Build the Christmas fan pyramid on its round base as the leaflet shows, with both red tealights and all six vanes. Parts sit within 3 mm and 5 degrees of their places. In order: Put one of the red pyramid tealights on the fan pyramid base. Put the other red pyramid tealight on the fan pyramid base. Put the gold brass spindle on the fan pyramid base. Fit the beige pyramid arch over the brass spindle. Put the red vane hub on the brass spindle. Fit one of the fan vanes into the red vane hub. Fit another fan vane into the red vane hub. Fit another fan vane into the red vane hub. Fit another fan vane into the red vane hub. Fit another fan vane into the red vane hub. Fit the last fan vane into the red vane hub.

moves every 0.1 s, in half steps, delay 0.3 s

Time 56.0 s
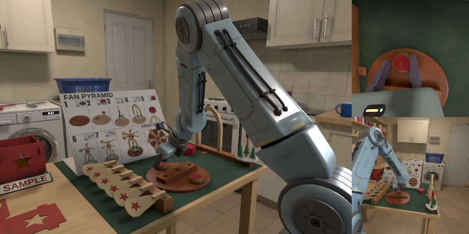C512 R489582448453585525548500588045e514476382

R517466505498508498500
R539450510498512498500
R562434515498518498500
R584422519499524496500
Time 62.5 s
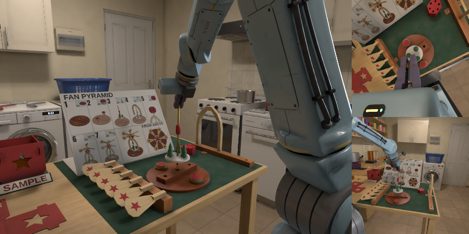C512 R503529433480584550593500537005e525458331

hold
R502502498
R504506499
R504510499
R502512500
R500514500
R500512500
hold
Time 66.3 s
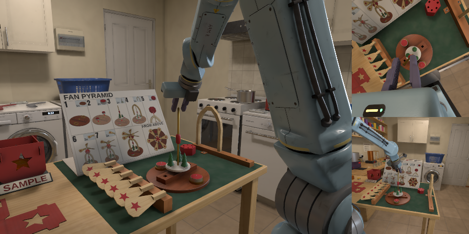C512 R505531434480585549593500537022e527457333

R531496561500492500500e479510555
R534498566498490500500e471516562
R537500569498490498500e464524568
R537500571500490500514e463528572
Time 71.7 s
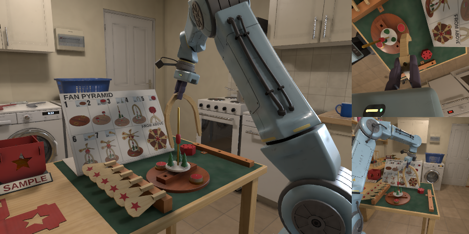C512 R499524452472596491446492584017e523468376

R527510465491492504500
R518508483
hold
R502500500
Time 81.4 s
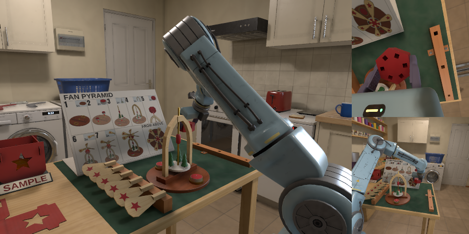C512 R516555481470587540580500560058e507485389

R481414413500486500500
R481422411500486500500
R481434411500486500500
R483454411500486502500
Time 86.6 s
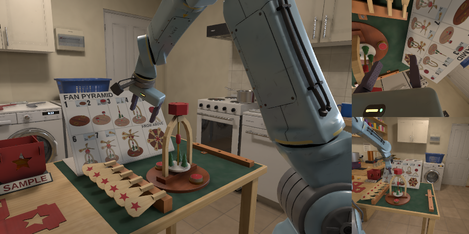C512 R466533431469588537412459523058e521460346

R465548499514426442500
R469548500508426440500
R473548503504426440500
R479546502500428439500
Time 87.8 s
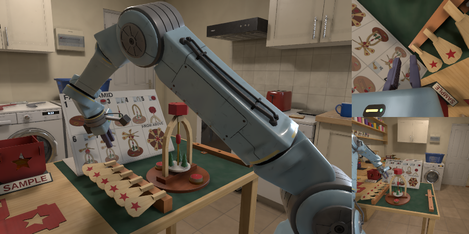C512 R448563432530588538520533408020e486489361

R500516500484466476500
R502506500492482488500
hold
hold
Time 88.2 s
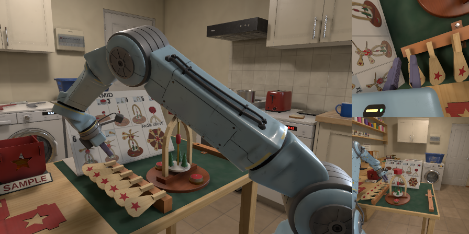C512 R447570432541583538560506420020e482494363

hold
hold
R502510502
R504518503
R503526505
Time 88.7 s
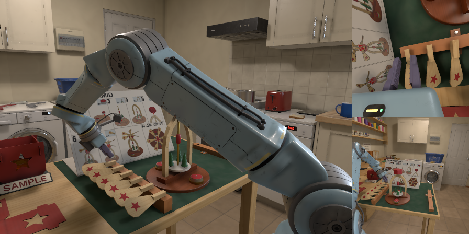C512 R447570432543582538566500425020e482495364

R501528504500500498500
R499528504
R497522504
R500510502
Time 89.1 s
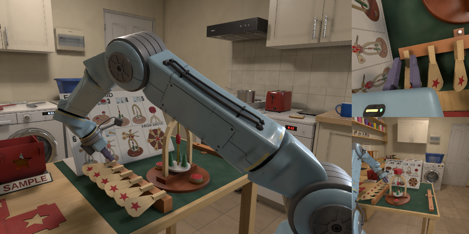C512 R448574433543582538566500425020e482496365

hold
hold
R498500500500500500487
hold
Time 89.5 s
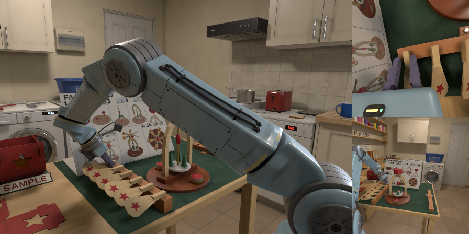C512 R448578433543582538566499425020e480499366

R500500500
hold
hold
hold
hold
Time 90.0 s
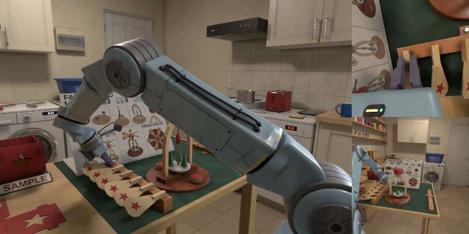C512 R448578433543582538566499425011e480499366

hold
R500488500
R500478500
R500470500
R500470500500502502500
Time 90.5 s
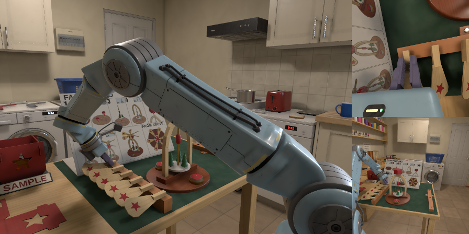C512 R448578433543582538567499425011e480499366

R500474500504510511500
R502478500510524520500
R504470499517542536500
R508458500521556549500
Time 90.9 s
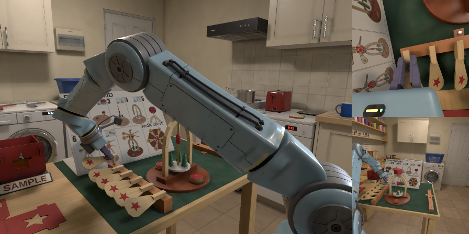C512 R448571433542583538564502423011e482495365

R514446501521564557500
R520442504520568561500
R526436503516570562500e557436471
R532432502510570563500e563438470
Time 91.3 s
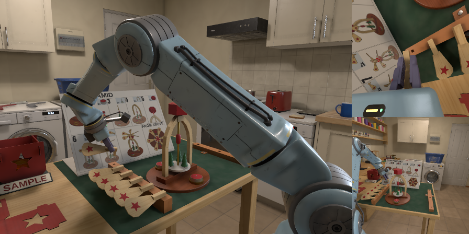C512 R449563433527589537525530408011e489486362

R538430502506570562500
R544428503502570562500
R547428501496570560500
R553428502490572561500
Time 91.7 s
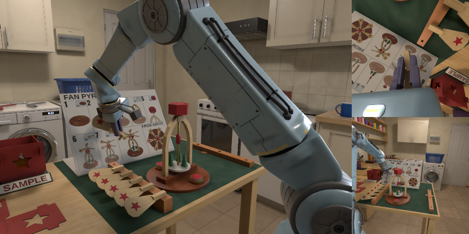C512 R455550434506593537468537413011e499475357

R557432501484570558500
R561432500480572557500
R566434499475572554500
R567438499467570551500
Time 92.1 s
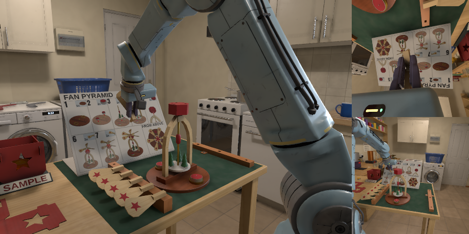C512 R466535434483591537417507444011e516463352

R569444500462570546500
R570452498459570541500
R570458496456572538500
R572466496453572533500
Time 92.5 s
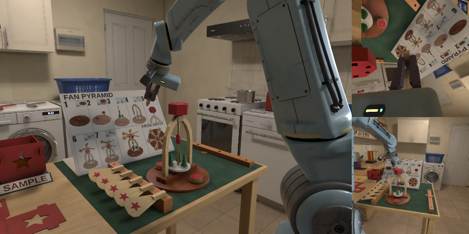C512 R482520434464588532408461505011e538455348

R570478496451572529500
R564488495450570527500
R558498493446570524500
R554508495445570522500
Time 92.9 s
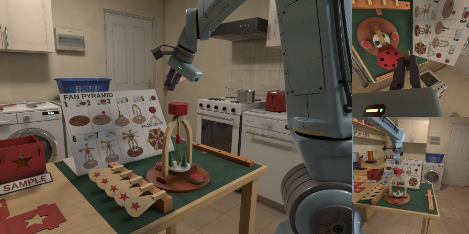C512 R497512433457587523440453564011e550453346

R542520496447568520500
R531526496453560519500
R519524496464546515500
R509518498478530510500
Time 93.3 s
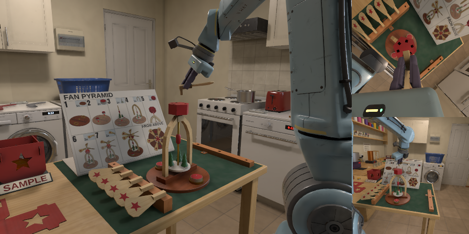C512 R509514431451586513491481598011e552453347

R502512498489516506500
hold
hold
hold
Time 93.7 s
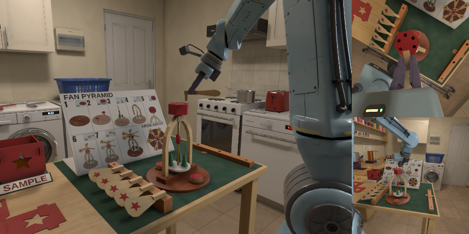C512 R511518431447584509516499599011e551453348

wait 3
R498506500
R496512497
R496514497
R498512498
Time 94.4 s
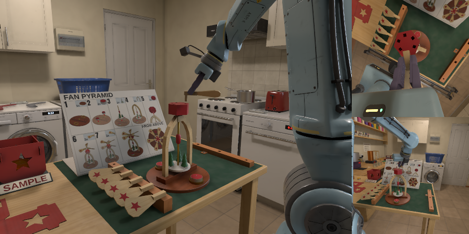C512 R511518431446584509517500599011e551453348

R500508500
hold
hold
hold
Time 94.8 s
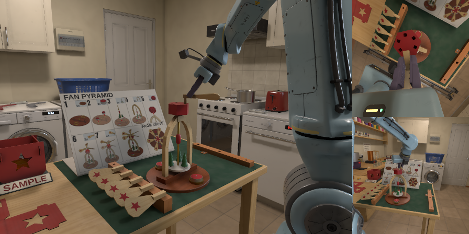C512 R511521430446584509517500599011e550453349

hold
R500508500e487502502
R500516500
R500518500
R502516500
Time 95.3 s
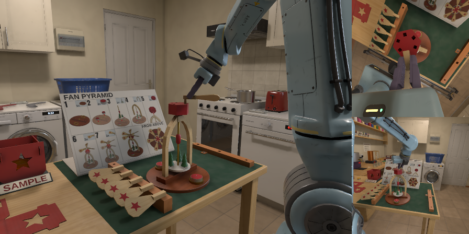C512 R511521430446584510517500599011e550453349

hold
hold
hold
hold
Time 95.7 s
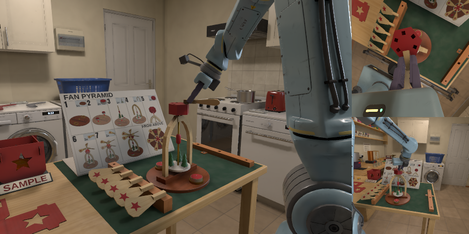C512 R511525430446584509517500599011e547453349

hold
R500500500500500500510
R500500500500500500509
hold
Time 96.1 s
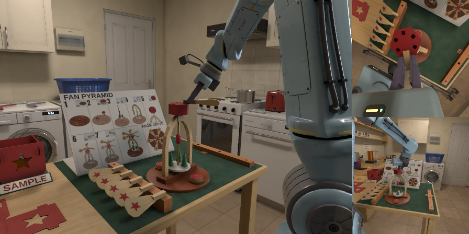C512 R511525430446584509517500599011e547453349

hold
hold
hold
R501490504
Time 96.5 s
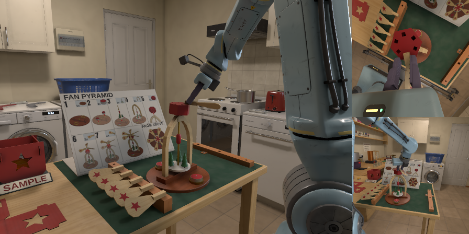C512 R511525430446584509517500599020e547453349

R501480506
R501478506505494497500
R498482502511484494500
R492482498522464490500
R487478495536448485500
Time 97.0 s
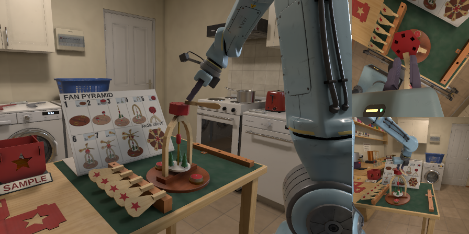C512 R511521431447584510515499599020e548453349

R475478493545436480500
R464480489549430477500
R452486486552426474500
R446492485550426473500
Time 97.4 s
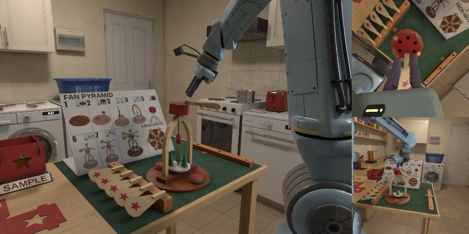C512 R508517430452587512479475595020e551453347

R440500486548428473500
R434508485547426471500
R432518484543424468500
R434526485538424465500
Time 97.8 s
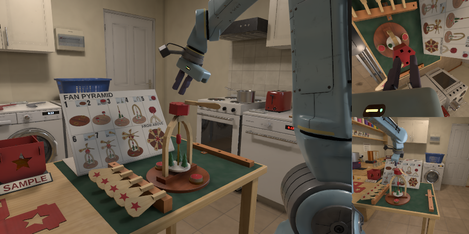C512 R497515428460589521429456554020e552452345

R433534487534424464500
R435542487529422465500
R439550488523422466500
R443556491519420465500
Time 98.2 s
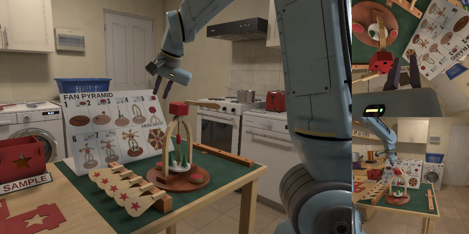C512 R484519425468591527406467500020e546453345

R447562491513420464500e429524518
R452568495509420465500e430528525
R454574495506416469500e436530532
R462574496502416472500
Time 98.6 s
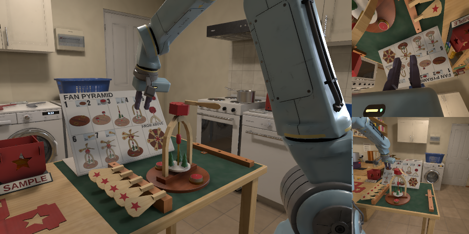C512 R470532422479595524423499436020e529458349

R468574498497416473500
R472576498495416475500
R478578500495414476500
R482574500494416480500
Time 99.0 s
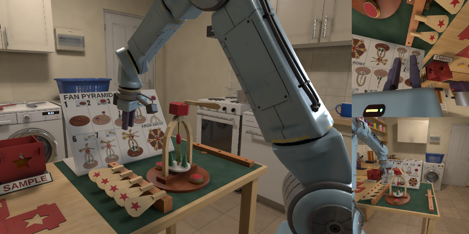C512 R461548422488598515477512403020e516465358

R485568501491418482500
R492558500493426484500
R496540499496444491500
R498524500497464495500
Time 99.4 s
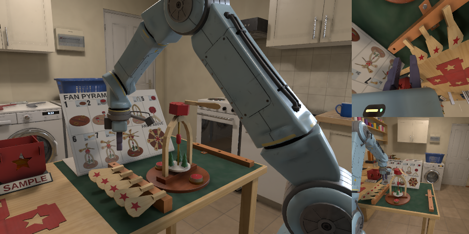C512 R457565422499600504541505409020e508473369

R500510502500482498500
R500504502
R500500500500500500500
hold
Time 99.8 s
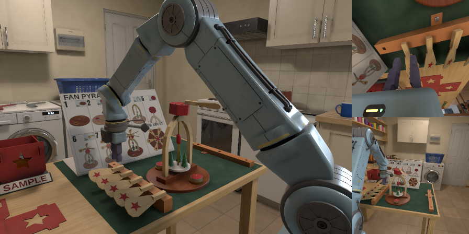C512 R456571422503600502566500425020e506477374

hold
hold
R500508500
R500520500
R498528500
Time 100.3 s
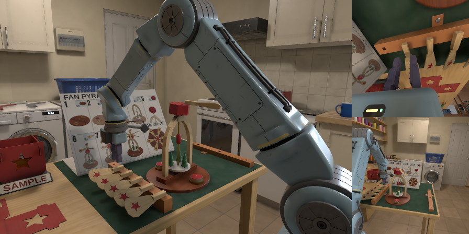C512 R456571422503600502566500425020e506477374

R498530500498498498500
R498528502
R498522502e487510502
R498512500e490506498
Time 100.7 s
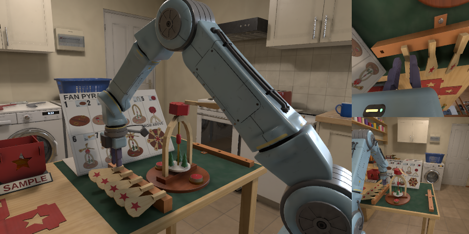C512 R456575422503600502566500425020e504478375

hold
hold
R502498502500500500487
hold
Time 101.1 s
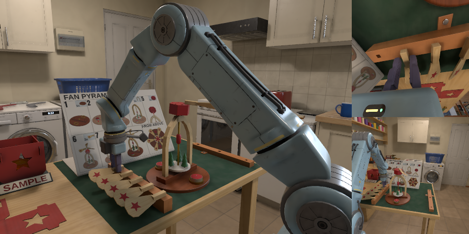C512 R455579422504600502567499426020e502481376

R500500500
hold
hold
hold
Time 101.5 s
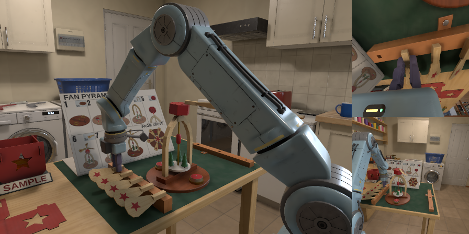C512 R456579422504600502567499426011e502481376

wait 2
R500490498
R500478498
R500470498
R500466500500502500500
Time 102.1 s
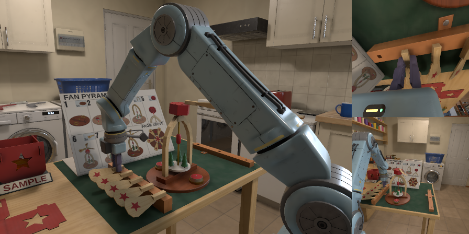C512 R456579422504600502567499426011e502481376

R502460500500510502500
R504454503502520502500
R509436508503536505500
R514414513505554507500
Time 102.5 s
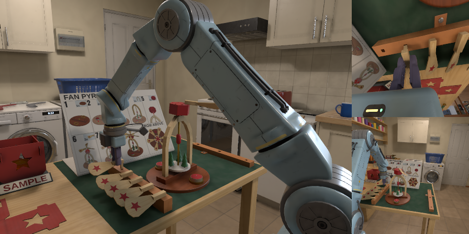C512 R456571422503600502565499424011e505477374

R527394520504572511500
R538388524504582513500
R549388528502588513500
R558390528500592510500
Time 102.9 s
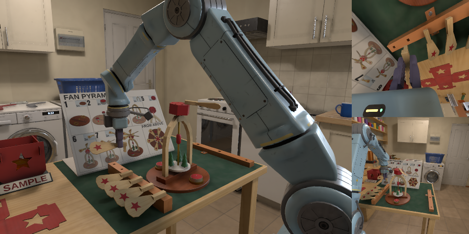C512 R458557424500600504538504408011e509473370

R569396530496592507500e538474475
R578402528493590507500e534480482
R589414526489590502500
R599430526488588498500
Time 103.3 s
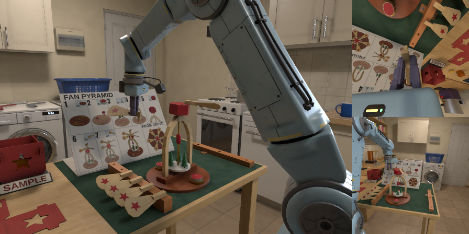C512 R472530431495600507463505407011e521463362

R596458521489574496500
R584486517489560494500
R557512511493538495500
R531524506496522497500
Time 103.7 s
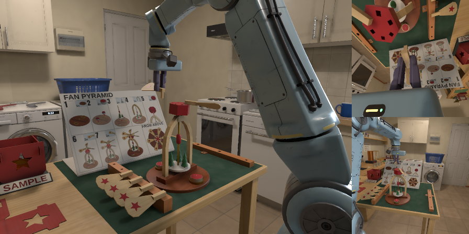C512 R492515436497600503415499447011e528460361

R514516503
hold
R500500500
hold
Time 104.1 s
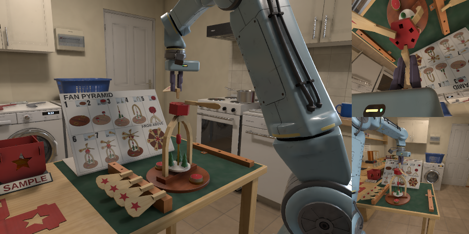C512 R500517437500600499406500465011e529460361

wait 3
R497504505
R494508509
R496512507
R500512502
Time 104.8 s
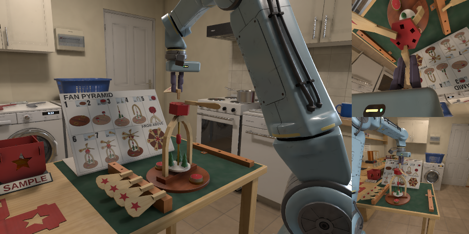C512 R500517437500600500406500465011e529460361

R502514500
R500512500
R500508500
hold
